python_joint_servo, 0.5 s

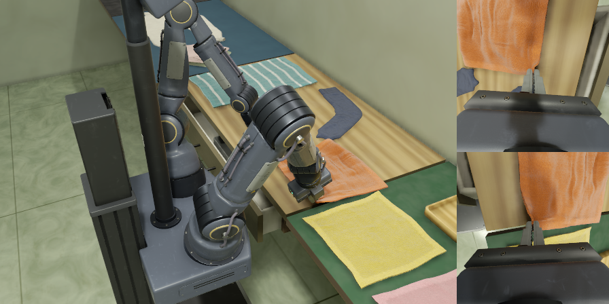R joints 10 15 20 136 -54 14 -37, 375 -130 170, 36 26 -90, 93 0 37, 2. L joints -26 18 -11 136 -44 9 -38, 372 98 170, 36 -25 -90, -93 -1 -37, 2. Torso joints 419. Base. Camera -197 -929 1032, 30 75 -59, 92 -39 -4
right.servo_j([0.172, 0.267, 0.347, 2.381, -0.938, 0.252, -0.654])
right.gripper.move(0.002)
left.servo_j([-0.447, 0.307, -0.186, 2.380, -0.764, 0.161, -0.662])
left.gripper.move(0.002)
torso.move(0.419)
base.move(0.000, 0.000, 0.000)

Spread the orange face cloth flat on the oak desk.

right.servo_j([0.171, 0.266, 0.344, 2.382, -0.946, 0.249, -0.656])
right.gripper.move(0.036)
left.servo_j([-0.446, 0.307, -0.187, 2.379, -0.765, 0.161, -0.662])
left.gripper.move(0.038)
